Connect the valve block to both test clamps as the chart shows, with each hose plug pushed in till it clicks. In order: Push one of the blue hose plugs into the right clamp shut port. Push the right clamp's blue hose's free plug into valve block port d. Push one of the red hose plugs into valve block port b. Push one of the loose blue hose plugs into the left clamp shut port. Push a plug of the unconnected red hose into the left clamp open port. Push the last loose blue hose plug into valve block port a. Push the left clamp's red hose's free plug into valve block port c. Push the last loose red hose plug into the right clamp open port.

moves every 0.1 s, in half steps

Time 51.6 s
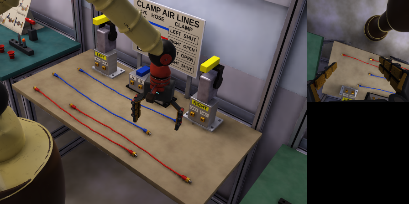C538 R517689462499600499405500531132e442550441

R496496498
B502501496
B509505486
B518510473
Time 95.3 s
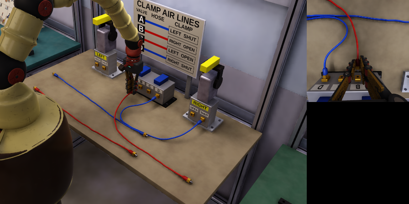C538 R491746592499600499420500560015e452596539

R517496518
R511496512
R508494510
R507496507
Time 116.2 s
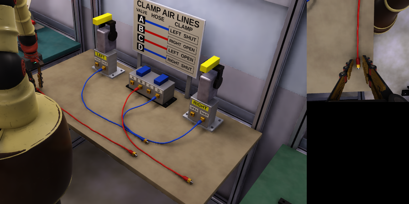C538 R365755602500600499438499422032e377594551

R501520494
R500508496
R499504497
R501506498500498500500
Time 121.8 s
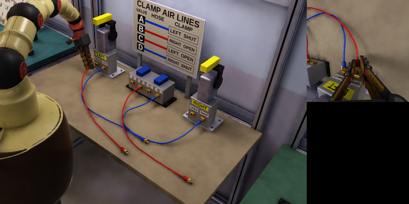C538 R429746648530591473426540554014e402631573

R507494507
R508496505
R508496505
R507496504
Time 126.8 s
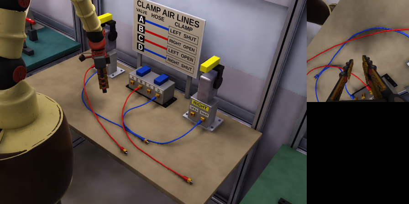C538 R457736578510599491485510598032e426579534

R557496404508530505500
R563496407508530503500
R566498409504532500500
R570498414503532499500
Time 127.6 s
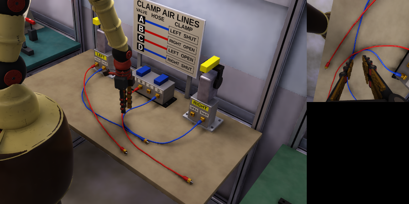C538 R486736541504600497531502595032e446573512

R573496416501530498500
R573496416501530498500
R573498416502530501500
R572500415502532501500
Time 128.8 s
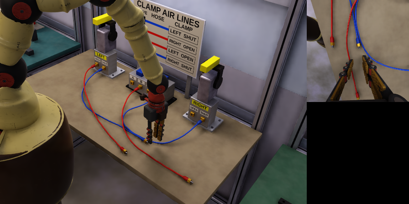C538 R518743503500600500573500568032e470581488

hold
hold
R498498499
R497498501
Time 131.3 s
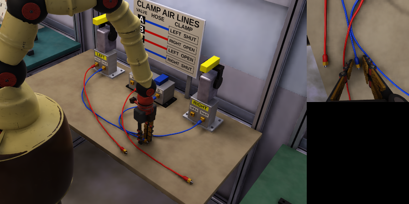C538 R507757517500600500570500571032e471591500

R491500506
hold
hold
hold
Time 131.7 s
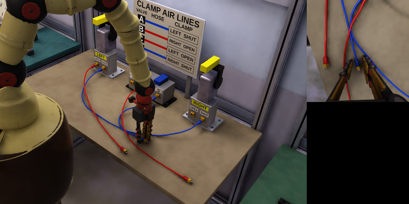C538 R506757517500600500570500571032e470591500

R497500498502490501500
R496500495502480501500
R497500493501476498500
R499500494501478498500
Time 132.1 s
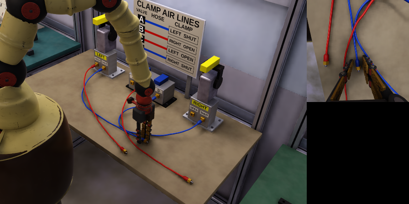C538 R505757517500600500562500579031e470591500

R500502496500486500500
R502504497
R502504497501498498490
R500504496501500498490
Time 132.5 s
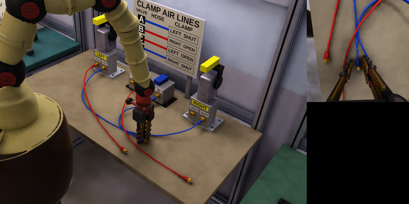C538 R505757517500600500557500582031e471591500

R502504497500500500490
hold
hold
hold
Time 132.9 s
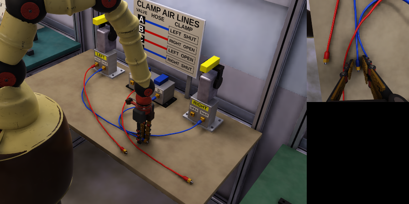C538 R505757517499600500557500582027e471591500

R502504497501500498473
hold
hold
hold
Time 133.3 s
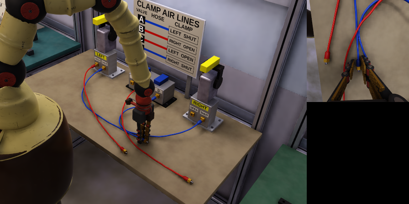C538 R505757517499600500557500582021e471591500

hold
hold
hold
hold
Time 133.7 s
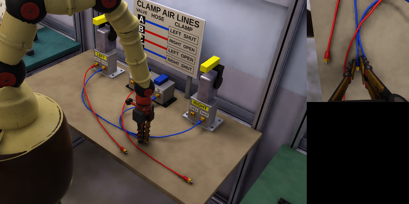C538 R505758516499600500557500582015e471591500

hold
hold
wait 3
R497472508501492498500
R494442517501484498500
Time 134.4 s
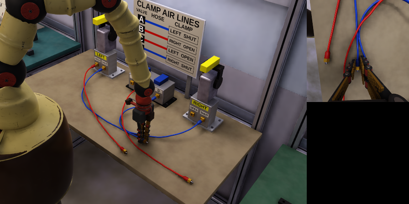C538 R505756517500600500555500584014e470590500

R488424528500476500500
R482426533499468502500
R479436546499464502500
R477450559502462501500
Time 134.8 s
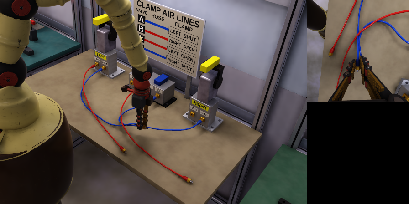C538 R502741524500600500536500593014e461579501

R474468569501462503500
R473482573499462502500
R472492575500464500500
R469496573502464501500
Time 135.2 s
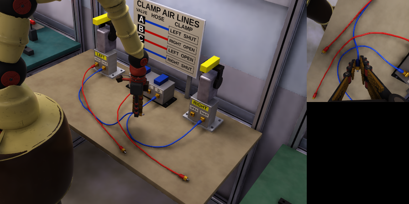C538 R497737540500600499508501600014e456577509

R469496573502462501500
R471498574502462501500
R471498574502464501500
R471498574502464501500
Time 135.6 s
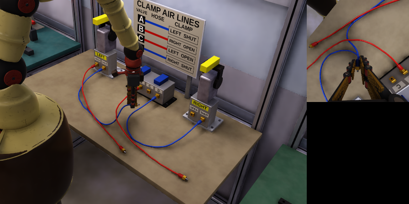C538 R491738556499600499480501598014e452579518

R471498574502462501500
R471498574502462501500
R472496575502464501500
R472498572502464501500
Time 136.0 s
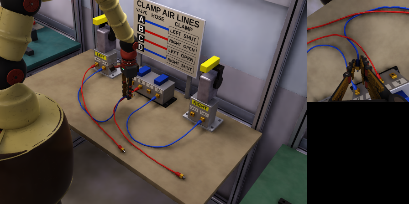C538 R485738572499600499454501589014e448582527

R473500573502464501500
R475504571502462501500
R476512570502462501500
R477520568502464501500
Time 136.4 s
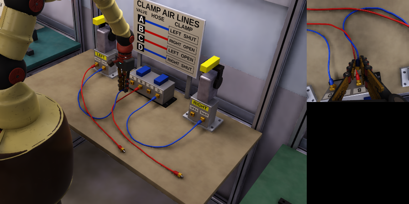C538 R480740588499600498431501572014e444587535

R484526560502468501500
R488530549502474501500
R496520526502484501500
R499504506
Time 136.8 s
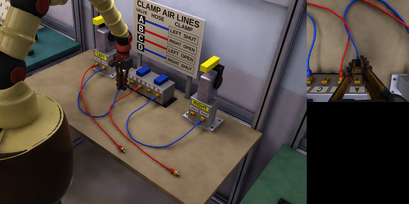C538 R477746599498600497418500558014e444595542

hold
hold
hold
hold
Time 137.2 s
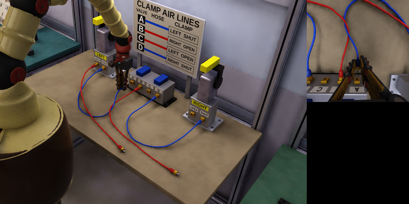C538 R477746599498600498418500558014e444595542

hold
R501496498
hold
R502496497
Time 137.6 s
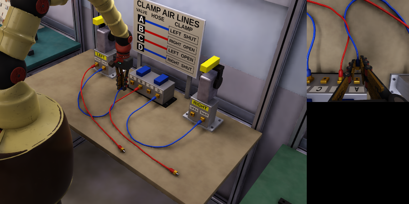C538 R477746599498600498418500558014e444595542

hold
hold
hold
hold
hold
R499496497
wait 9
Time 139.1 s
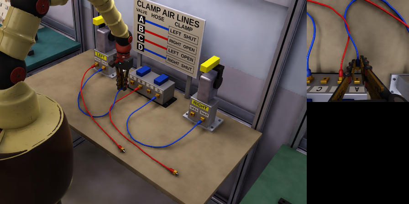C538 R478746599498600498418500558014e444595542

R509496508
R520496517501502498500
R521496520
R516498517
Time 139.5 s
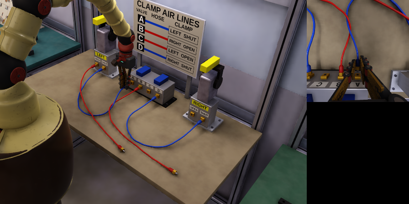C538 R481746603499600498419500558014e445598544

R511496512
R509496508
R507494507
R507496507
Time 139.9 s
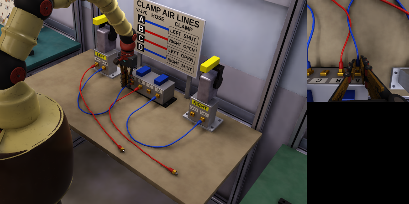C538 R483746605499600498419500558014e446599545

R506496506
hold
hold
hold
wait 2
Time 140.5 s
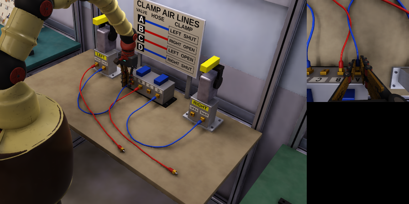C538 R483746605499600498419500558014e446600545

R506496506
R510496511
R511496512
R512496515
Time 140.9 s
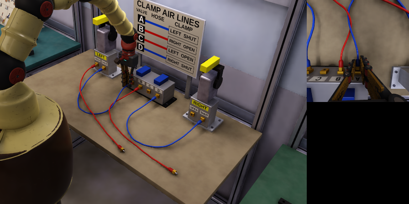C538 R484746606499600498419500558014e447601546

hold
R508496510
hold
hold
hold
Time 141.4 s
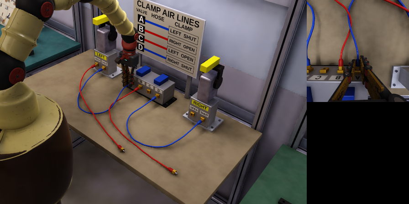C538 R484746607498600497419500558014e447602546

R503496502
R501496498
R498496496
R496496495
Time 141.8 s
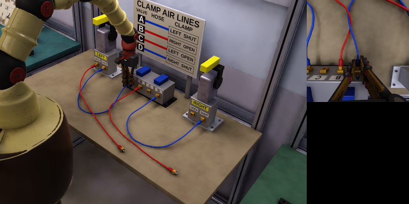C538 R484746607499600498419500558014e446601545

hold
hold
R499496497
R501496498502500501517
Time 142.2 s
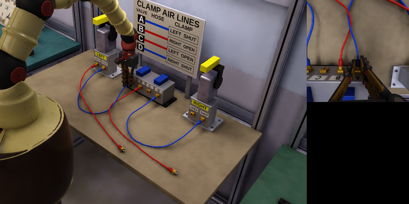C538 R484746607499600498419500558014e446600545

hold
R501496498500500500500
hold
R500496500
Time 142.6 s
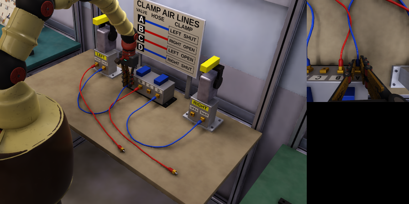C538 R484746607499600498419500558016e446601545

hold
hold
R500496496
R500492493
